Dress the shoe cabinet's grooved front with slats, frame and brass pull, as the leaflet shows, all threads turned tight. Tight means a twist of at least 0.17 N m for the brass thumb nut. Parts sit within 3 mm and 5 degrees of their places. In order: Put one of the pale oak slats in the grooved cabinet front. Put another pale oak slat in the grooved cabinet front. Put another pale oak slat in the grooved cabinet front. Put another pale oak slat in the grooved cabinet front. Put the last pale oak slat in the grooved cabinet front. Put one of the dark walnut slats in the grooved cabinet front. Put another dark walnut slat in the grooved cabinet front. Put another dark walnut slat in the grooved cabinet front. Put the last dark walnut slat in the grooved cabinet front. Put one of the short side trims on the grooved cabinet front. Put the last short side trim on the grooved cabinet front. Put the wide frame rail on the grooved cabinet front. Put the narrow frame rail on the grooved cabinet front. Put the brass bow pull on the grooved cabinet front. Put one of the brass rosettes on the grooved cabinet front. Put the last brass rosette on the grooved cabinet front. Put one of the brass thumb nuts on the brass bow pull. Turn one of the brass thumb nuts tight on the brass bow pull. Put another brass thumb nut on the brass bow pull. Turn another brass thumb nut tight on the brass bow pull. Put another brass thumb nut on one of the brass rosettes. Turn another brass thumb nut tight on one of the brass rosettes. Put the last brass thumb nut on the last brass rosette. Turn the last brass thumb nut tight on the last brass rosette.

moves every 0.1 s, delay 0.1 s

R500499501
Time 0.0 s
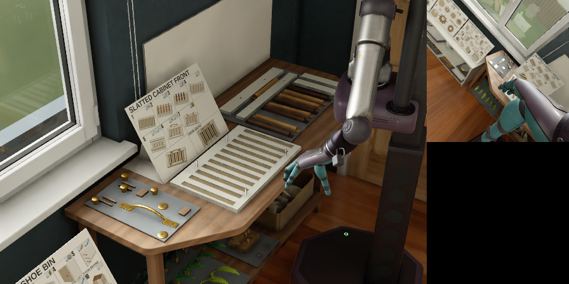C533 R562778618500600500405500532096t515488623i521606624m504606625r487607622l472604602e610667676

B497497494
B489490480
R501499502 B479481462
B470473446
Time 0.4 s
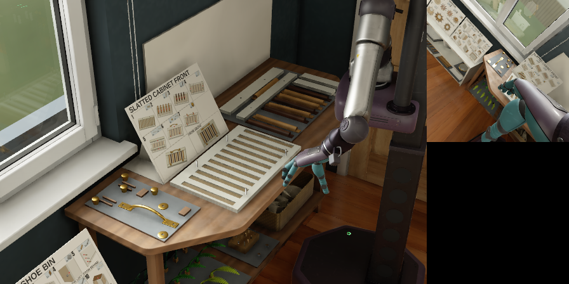C533 R560778627500600500408500539096t515488623i521606624m504606625r487607622l472604602e612667680

B465469438
B464469437
B469473444
B477479458
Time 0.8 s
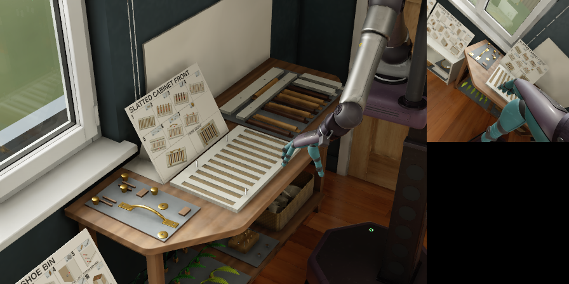C533 R562777647500600500415500553096t515488623i521606624m504606625r487607622l472604602e621667692

B488489477
hold
hold
hold
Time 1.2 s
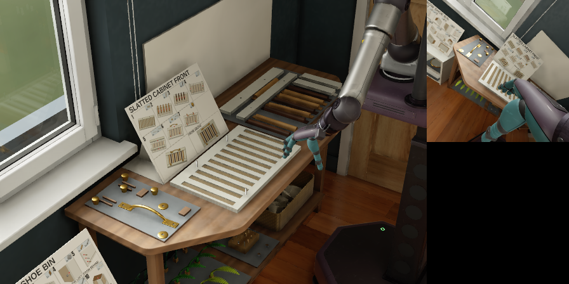C533 R561778652500600500417500556096t515488623i521606624m504606625r487607622l472604602e623668694

hold
hold
hold
hold
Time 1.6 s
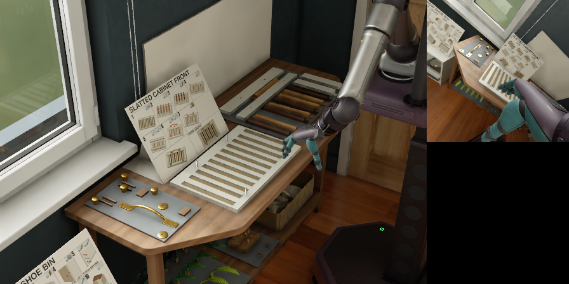C533 R562778652500600500417500556096t515488623i521606624m504606625r487607622l472604602e623667694

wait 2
Ri501500500r500489501l500498501
Ri502500500m501500500r500458494l502476507
Rm502500500r502436467l506446496
Ri502500500m502500500r503448447l507438468
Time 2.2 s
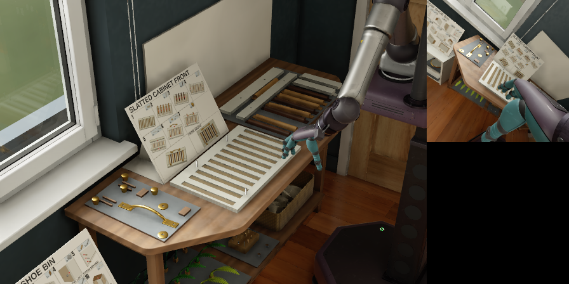C533 R562778652500600500417500556096t515488623i523605624m505606625r488564615l474579609e623667695

Rr502477454l504461454
Rr501497475l502488462
Rr500500493
Rt500501500i500499500m500499500r500499497l501500495
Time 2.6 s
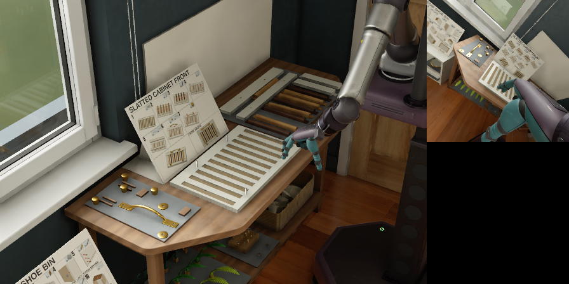C533 R562778652500600500417500556096t515488623i524605624m506606625r490540567l479539561e623667695

R500499508500498500500t500512501i500485501m500488500l500500498
R500499519500495500500r500500499
R499499536500490500500t500514501i500487500m500488500l500500499
R499499552500485501500t500512500i500489500m500488500
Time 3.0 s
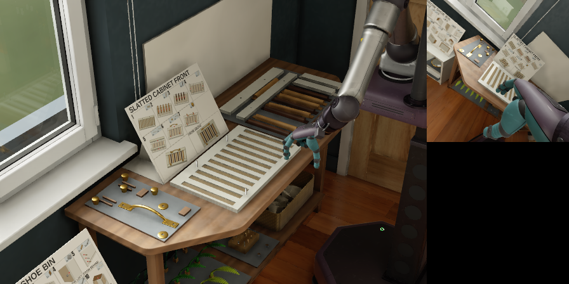C533 R561778657500600500415500552077t515500624i524590625m506594625r490540566l478539560e624665697

R499499564500481501500t500513500i500488500m500488500
R499499570500479501500t500513500i500488500m500488500
R499499571500479500500t500512500i500488500m500488500
R499500571500479500500t500510500i500488500m500488500
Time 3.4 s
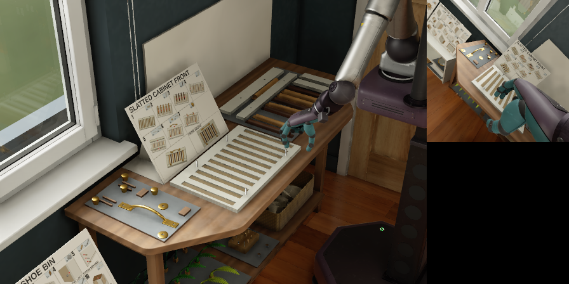C533 R560777681499600500404499528044t515517624i524574625m506578625r490540566l478539560e627655709

R500500566500481500500t500509500i500489500m500488500
R501500558500483500500t500509500i500495500m500493500
R501500550500486500500t500503500i500497500m500495500e505491517
R501500546500487500500t500503500m500496500e496492524
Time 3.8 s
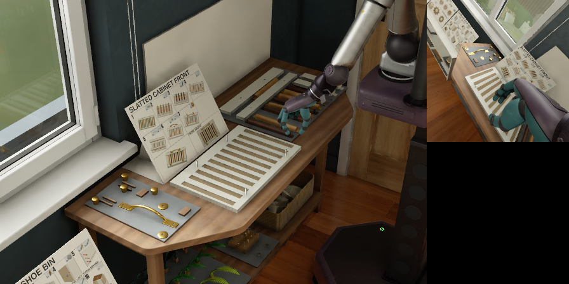C533 R560777699499600500401499511027t515525624i524566625m506568625r490540566l478539560e631651716

R500500546500487500500i500498500m500499500e487492536
R500500546500487500500t500507499i499496499m500497499r500500498l500500499
R500500543500487501500t500502500i500499500r500500499l501500500
R500500536500489501500t500501500i500501500m500499500r500501500
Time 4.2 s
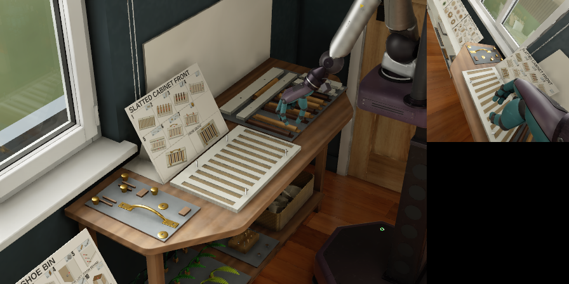C533 R560778714499600500400499497020t515529624i523563625m506565625r490540565l478539559e626648730

R500499529500490501500r500500501
R500499525500492500500
R500499524500492500500
R501500524500493500500
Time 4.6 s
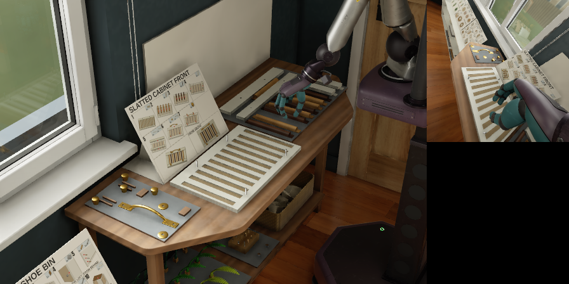C533 R559778723499600500401499486022t515528624i524565625m506565625r490540566l479539560e623647743

R501500524500493500500
R501500525500493500500
R500499526500493501500
R500499527500492501500
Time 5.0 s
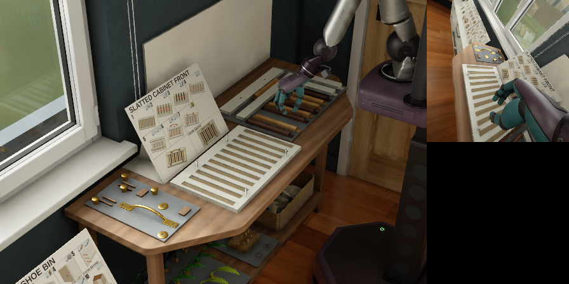C533 R559778732499600500403499477022t515528624i524565625m506565625r490540566l479539560e622648758

R500499526499492501500
R500499526499492500500
R500499532499491500500
R499499540500489500500
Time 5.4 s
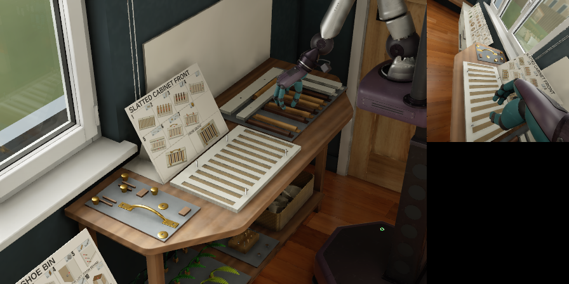C533 R559778740499600499405498468022t515528624i524565625m506565625r490540566l479539560e624651777

R500499549500486501500
R500499558499483501500
R499499565499481501500
R499499570499480501500
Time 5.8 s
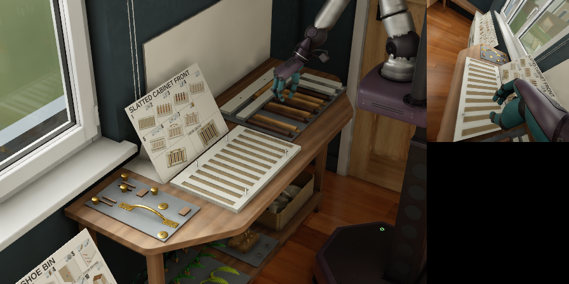C533 R558778757498600499412498452022t515528624i524565625m506565625r490540566l479539560e633659798

R499499571500479501500
R500499571500479501500
R500500571500479500500
R499501571500479500500
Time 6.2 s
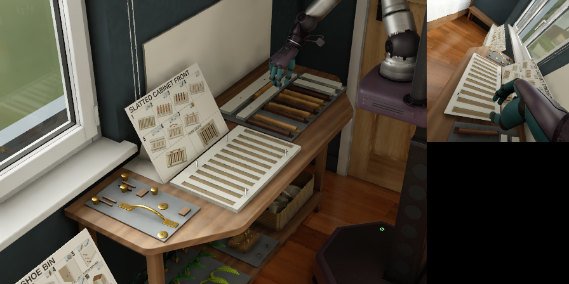C533 R558778781498600498426497432022t515528624i524565625m506565625r490540566l479539560e639665807

R499505569500479500500e482515510
R500521555500483500500e472520511
R500541537500488500500e464525511
R500558519e458530511
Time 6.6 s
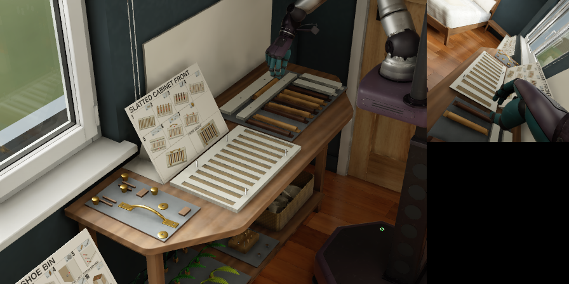C533 R557783801498600497442496419022t515528624i524565625m506565625r490540566l479539560e632671811

R500566507e456534509
R501569501e457536507
R502570499e457540505
R502569500e459543504
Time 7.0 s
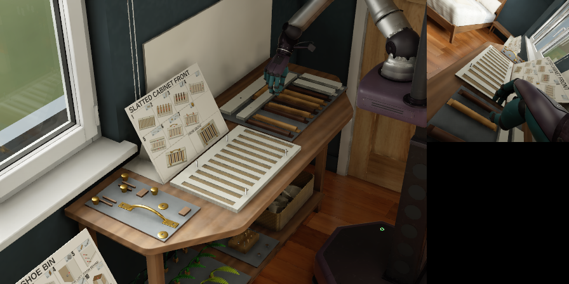C533 R557806803498600496444496417022t515528624i524565625m506565625r490540566l479539560e617683814

R501566500e467546507
R501556500e477543509
R501544499e484535507
R502527499e490522503
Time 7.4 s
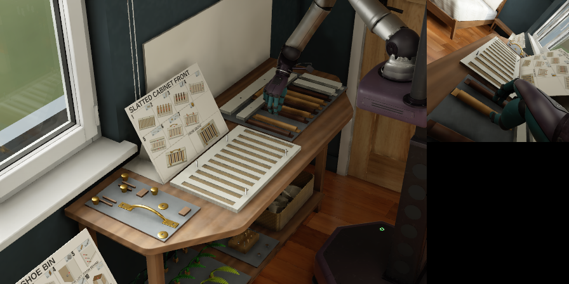C533 R557826803498600497444496417022t515528624i524565625m506565625r490540566l479539560e608697816

hold
R501503500
hold
hold
hold
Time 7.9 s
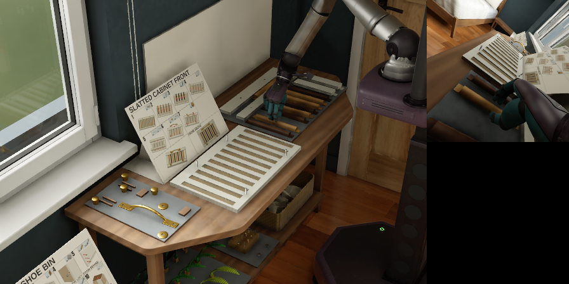C533 R557830803498600497444497417022t515528624i524565625m506565625r490540566l479539560e607700816

hold
hold
R501498500
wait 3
R501505498
R500511496
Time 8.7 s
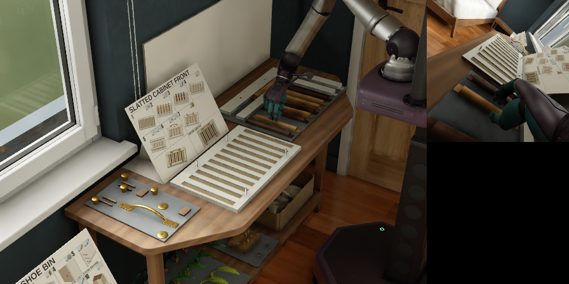C533 R557830803498600497444497418022t515528624i524565625m506565625r490540566l479539560e607700816

R500515496
R500515497
R501510499
hold
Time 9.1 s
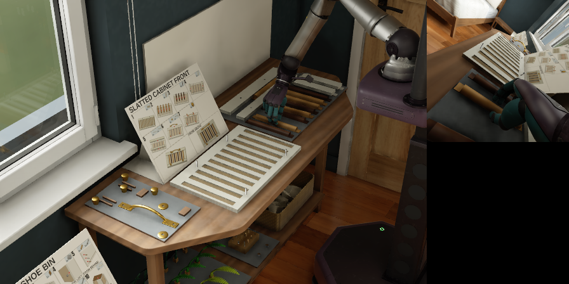C533 R557835802498600497444497418022t515528624i524565625m506565625r490540566l479539560e606704817

hold
Rt500505500i500495500m500495500
hold
Rt500505500i500495500m500495500
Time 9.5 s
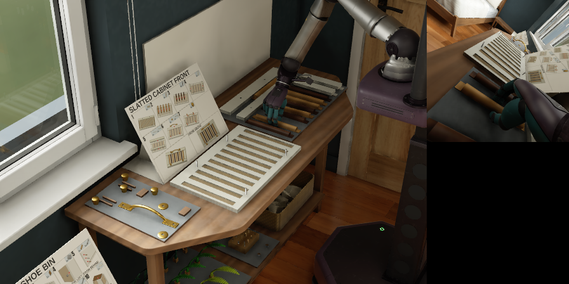C533 R557835802498600497444497418019t515530624i524563625m506563625r490540566l479539560e606704817

Rt500502499i500499499m500499499
Rt500507498i499497499m500497498r500500499l500500499
Rt501510497i499496499m500496498r500500497l500500497
R501498499i499496499
